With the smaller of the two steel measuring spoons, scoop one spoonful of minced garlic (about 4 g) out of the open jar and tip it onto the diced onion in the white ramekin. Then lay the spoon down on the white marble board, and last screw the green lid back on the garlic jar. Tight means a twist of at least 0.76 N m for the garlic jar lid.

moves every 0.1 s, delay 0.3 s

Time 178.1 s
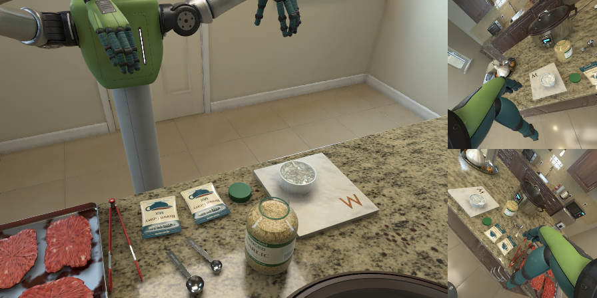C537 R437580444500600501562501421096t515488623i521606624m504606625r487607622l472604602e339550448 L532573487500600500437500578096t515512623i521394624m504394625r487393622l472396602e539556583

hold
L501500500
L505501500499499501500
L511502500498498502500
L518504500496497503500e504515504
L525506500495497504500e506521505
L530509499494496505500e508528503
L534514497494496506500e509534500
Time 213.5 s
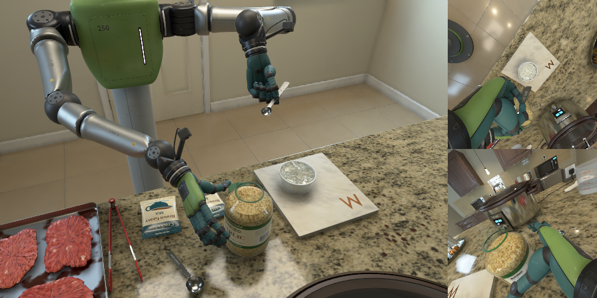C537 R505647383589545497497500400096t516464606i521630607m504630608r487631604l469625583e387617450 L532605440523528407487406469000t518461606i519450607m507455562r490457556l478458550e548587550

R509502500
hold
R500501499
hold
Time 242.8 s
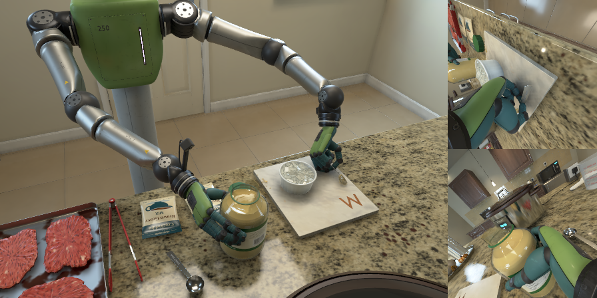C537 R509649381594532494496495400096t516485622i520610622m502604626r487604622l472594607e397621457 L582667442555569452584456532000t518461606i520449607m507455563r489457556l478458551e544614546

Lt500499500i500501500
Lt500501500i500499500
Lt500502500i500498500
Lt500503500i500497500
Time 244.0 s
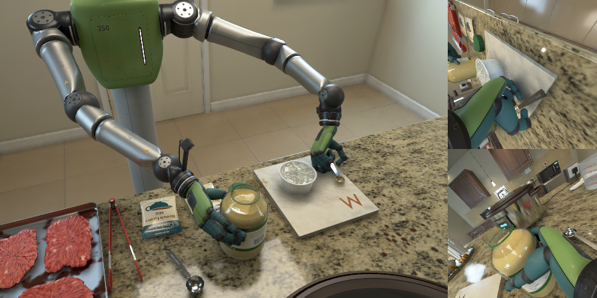C537 R509648381594533494496495400096t516485622i520610622m502604626r487604622l472595607e397621457 L582666442555569452584456532014t517475607i518435606m507457569r489459560l478460554e544614546

Li499493502r500500502
L497505500i499495502l500500501
Li499496503r500499501
Li499497503r500499501
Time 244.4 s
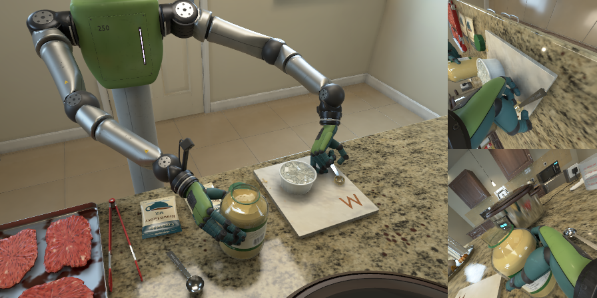C537 R509648381594533494496495400096t516485622i520610622m502604626r487604622l472595607e397621457 L582666442555568452584456533021t517477607i516425606m506456574r491461564l479461559e544614547

Li499497503
L499502500i499498502
L499499500
L498491499i500499501
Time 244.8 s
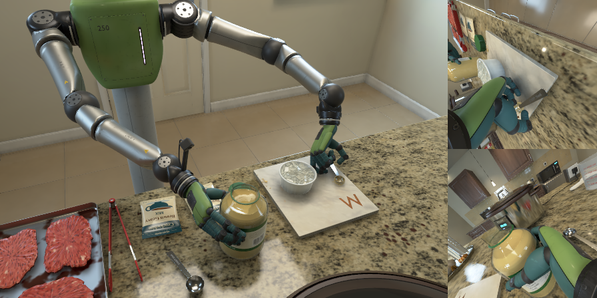C537 R509648381594533494496495400096t515485622i520610622m502604626r487604622l472595607e397621457 L582666442555569452584456532020t517477607i516426608m506456574r491460566l479461560e544614547

L498482499i500500501
L499474500i501504499
L499471500i501504498
L499471500i501504498
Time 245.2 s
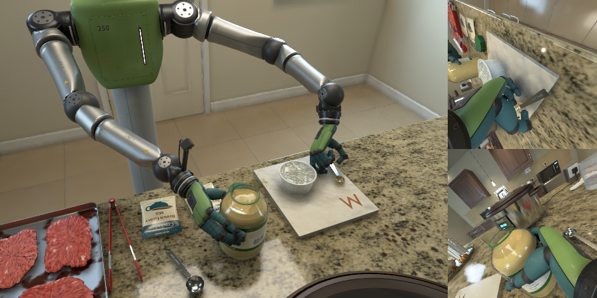C537 R509648381594533494496495400096t516485622i520610622m502604626r487604622l472595607e397621456 L581663442555568452583455532021t517476607i516425609m506456574r491460566l479461560e545612547

L500474501i500502499
L500483501501500500500
L500493500
hold
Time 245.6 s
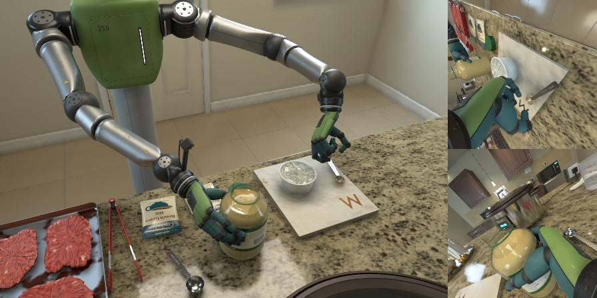C537 R509648381594533494496495400096t516485622i520610622m502604626r487604622l472595607e397620456 L581651442556568452583455532019t517477607i517429608m506456574r491460566l479461560e546609547

hold
hold
hold
hold
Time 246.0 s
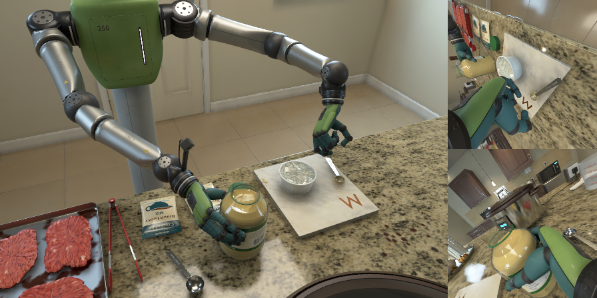C537 R509648381594533494496495400096t516485622i520610622m502604626r487604622l472595607e397621456 L581648442556569453583454532018t517476607i517430608m506456574r491460566l479461560e546608547

hold
hold
hold
hold
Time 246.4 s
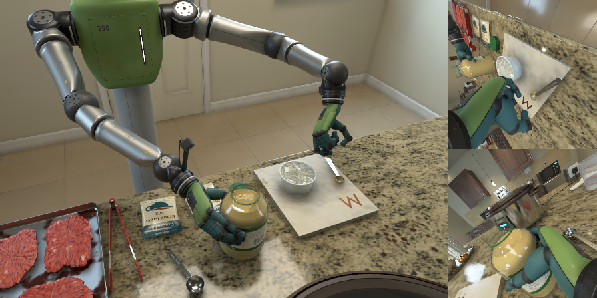C537 R509648381594533494496495400096t516485622i520610622m502604626r487604622l472595607e397621456 L581648442556569453583454532018t517476607i517430608m506456574r491460566l479461560e546608547

hold
hold
hold
hold
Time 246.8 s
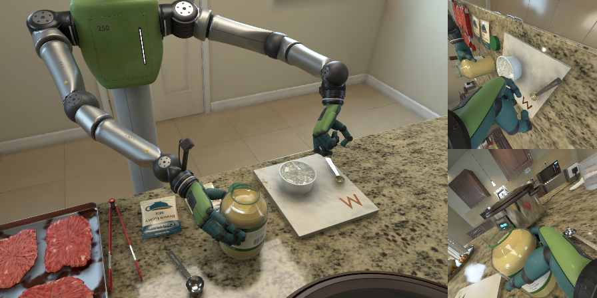C537 R509648381594533494496495400096t516485622i520610622m502604626r487604622l472595607e397621456 L581649442556569453583454532018t517476607i517430608m506456574r491460566l479461560e546608547

hold
hold
hold
hold
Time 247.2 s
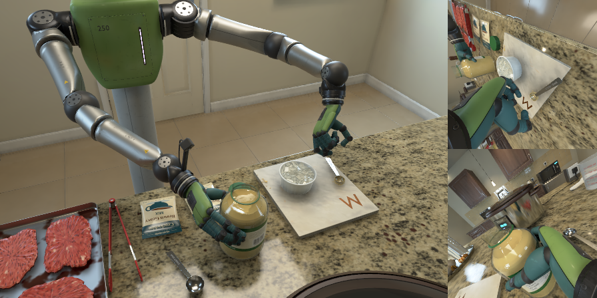C537 R509648381594533494496495400096t516485622i520610622m502604626r487604622l472595607e397621456 L581649442556569453583455532018t517476607i517430608m506456574r491460566l479461560e546608547

hold
hold
hold
hold
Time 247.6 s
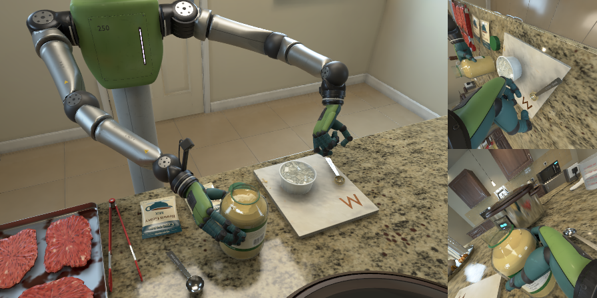C537 R509648381594533494496495400096t516485622i520610622m502604626r487604622l472595607e397621456 L581649442556569453583454532018t517476607i517430608m506456574r491460566l479461560e546608547

hold
hold
hold
hold
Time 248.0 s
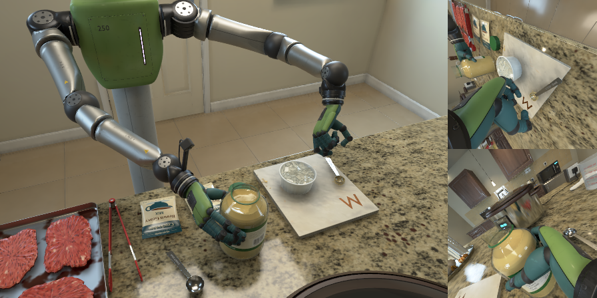C537 R509648381594533494496495400096t516485622i520610622m502604626r487604622l472595607e397621456 L581649442556569453583454532018t517476607i517430608m506456574r491460566l479461560e546608547

hold
hold
hold
hold
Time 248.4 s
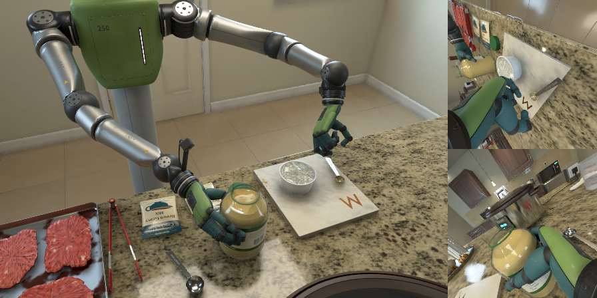C537 R509648381594533494496495400096t516485622i520610622m502604626r487604622l472595607e397621456 L581649442556569453583454532018t517476607i517430608m506456574r491460566l479461560e546608547

hold
hold
hold
hold
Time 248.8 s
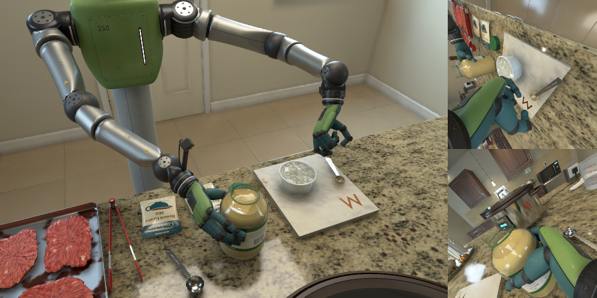C537 R509648381594533494496495400096t516485622i520610622m502604626r487604622l472595607e397621456 L581649442556569453583454532018t517476607i517430608m506456574r491460566l479461560e546608547

hold
hold
hold
hold
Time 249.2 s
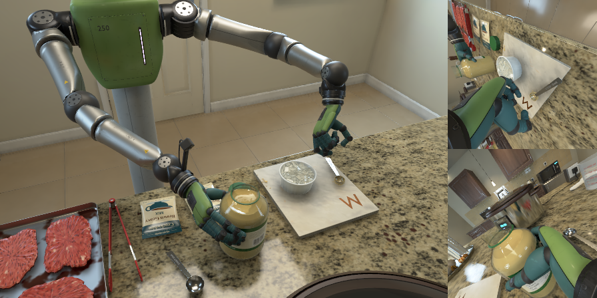C537 R509648381594533494496495400096t516485622i520610622m502604626r487604622l472595607e397621456 L581649442556569453583455532018t517476607i517430608m506456574r491460566l479461560e546608547

hold
hold
hold
hold
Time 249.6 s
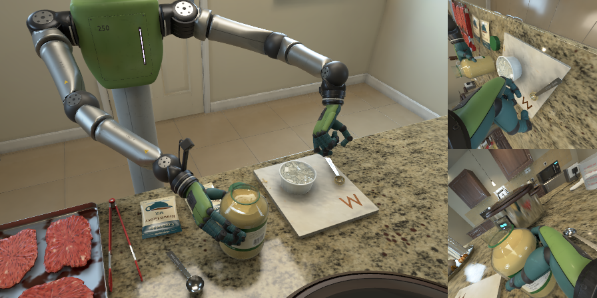C537 R509648381594533494496495400096t516485622i520610622m502604626r487604622l472595607e397621456 L581649442556569453583454532018t517476607i517430608m506456574r491460566l479461560e546608547

hold
hold
hold
hold
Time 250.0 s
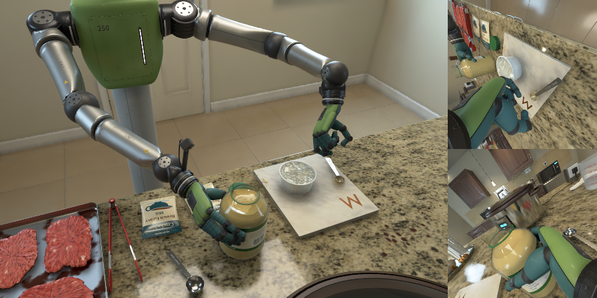C537 R509648381594533494496495400096t516485622i520610622m502604626r487604622l472595607e397621456 L581649442556569453583455532018t517476607i517430608m506456574r491460566l479461560e546608547

hold
hold
hold
hold
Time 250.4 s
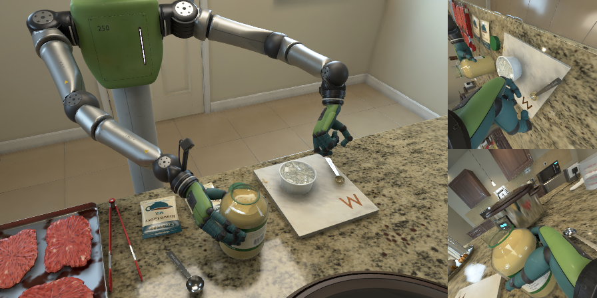C537 R509648381594533494496495400096t516485622i520610622m502604626r487604622l472595607e397621456 L581649442556569453583454532018t517476607i517430608m506456574r491460566l479461560e546608547

hold
hold
hold
L494497499499496502500
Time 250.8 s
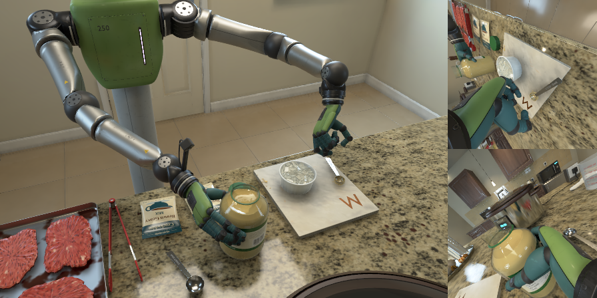C537 R509648381594533494496495400096t516485622i520610622m502604626r487604622l472595607e397621456 L581649442556569453583454532018t517476607i517430608m506456574r491460566l479461560e546608547

L488494497499492505500
L484491496499488506500
L481490494498486507500
L479489494498485508500
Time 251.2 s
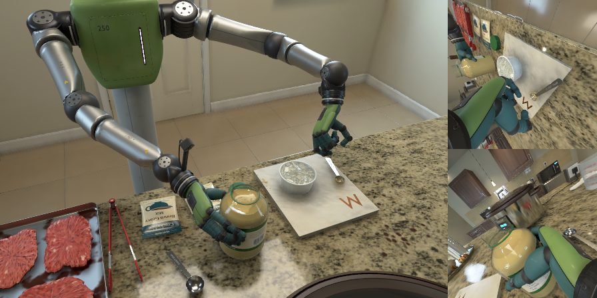C537 R509648381594533494496495400096t516485622i520610622m502604626r487604622l472595607e397621456 L580648441556569455583457536018t517476607i517430608m506456574r491460566l479461560e546608547

L477488494498484509500
L477488494498484509500
L478489494498484509500
L478489494498484509500
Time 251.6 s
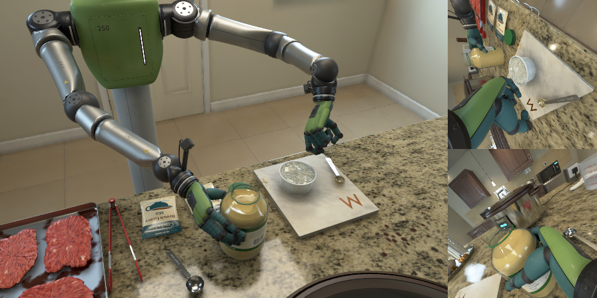C537 R509648381594533494496495400096t516485622i520610622m502604626r487604622l472595607e397621456 L571644439557575465577466554018t517476607i517430608m506456574r491460566l479461560e546608547

L477490494498484509500e500497495
L478493494499484509500
L478495494499484509500
L478497494498484509500
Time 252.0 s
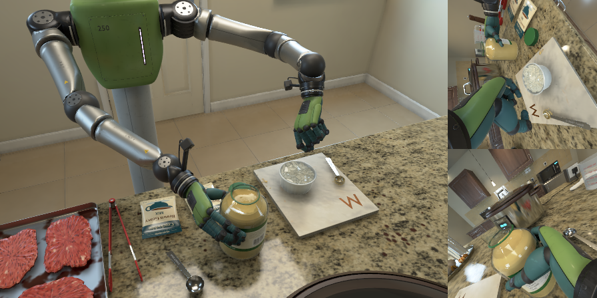C537 R509648381594533494496495400096t516485622i520610622m502604626r487604622l472595607e397621456 L562639436554581476565478573018t517476607i517430608m506456574r491460566l479461560e546607546

L477499494498483509500
L478501494498483509500
L478502494498484509500
L477501494498484509500
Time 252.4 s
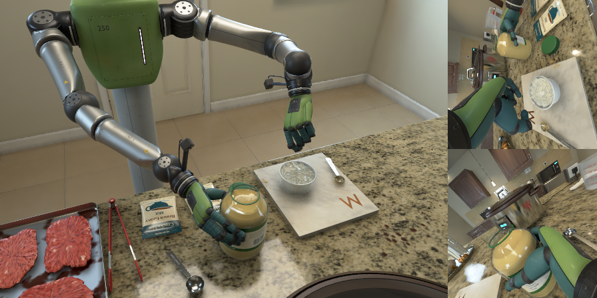C537 R509648381594533494496495400096t516485622i520610622m502604626r487604622l472595607e397621456 L553637434548586485550487585018t517476607i517430608m506456574r491460566l479461560e545608543

L478501494499484509500
L478501494499484509500
L478501495498484508500
L478502495498484508500
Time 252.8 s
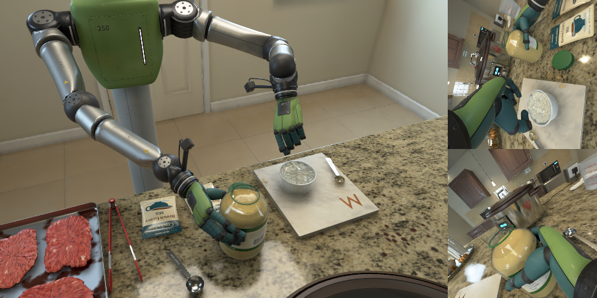C537 R509648381594533494496495400096t516485622i520610622m502604626r487604622l472595607e397621456 L543638432539592493528495596018t517476607i517430608m506456574r491460566l479461560e544610539

L478503494499484509500
L477505493499484509500
L476508493498483508500
L475513493498483508500
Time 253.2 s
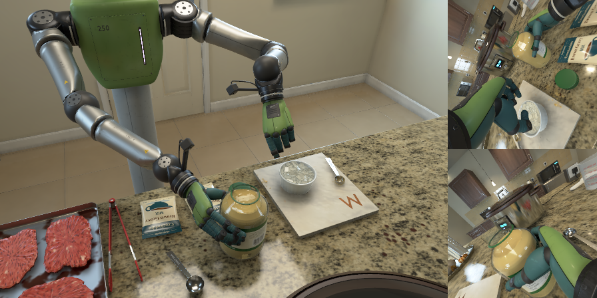C537 R509648381594533494496495400096t516485622i520610622m502604626r487604622l472595607e397621456 L533639429528596499504500600018t517476607i517430608m506456574r491460566l479461560e542613534

L473516493499484509500
L473518492499485509500
L476518493498485507500
L479516494499487506500
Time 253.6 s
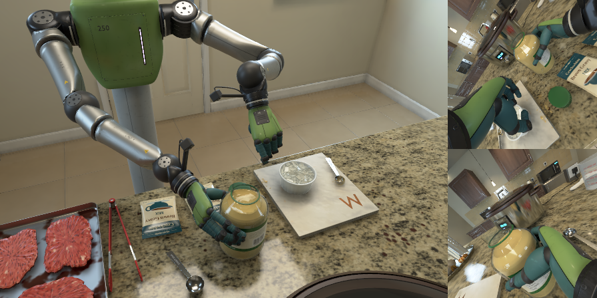C537 R509648381594533494496495400096t516485622i520610622m502604626r487604622l472595607e397621456 L521644426513599501476502597018t517476607i517430608m506456574r491460566l479461560e536620526

L483512495499490505500e492507491
L490507497499495503500
hold
L500500501500500500500
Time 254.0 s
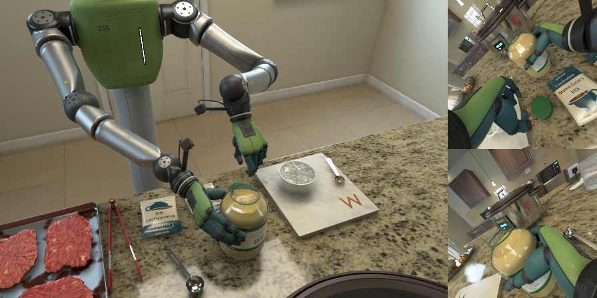C537 R509648381594533494496495400096t516485622i520610622m502604626r487604622l472595607e397621456 L510651422502600501457500590018t517476607i517430608m506456574r491460566l479461560e531625521

hold
hold
L500499500
hold
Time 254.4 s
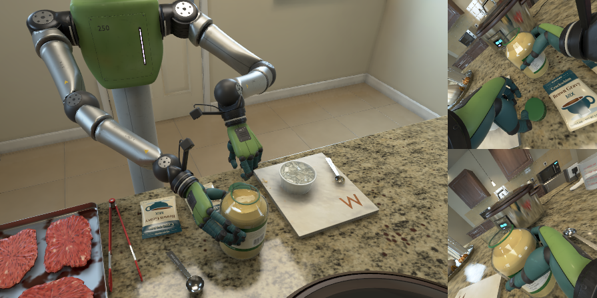C537 R509648381594533494496495400096t516485622i520610622m502604626r487604622l472595607e397621456 L509652422500600500454500589018t517476607i517430608m506456574r491460566l479461560e531625521

L500499500
hold
hold
hold
